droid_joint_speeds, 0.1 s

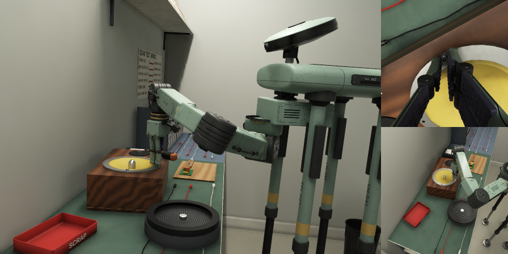R joints -55 102 69 122 68 101 143, 599 -55 154, 0 0 -100, 56 83 0, 8. Torso joints 612. Base. Camera 618 1108 462, -11 -98 -15, -99 10 7

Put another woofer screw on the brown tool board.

[-0.12, 0.27, 0.15, -0.02, -0.13, -0.27, -1.85, 0.96, -0.001, 0.000, 0.000, 0.00]
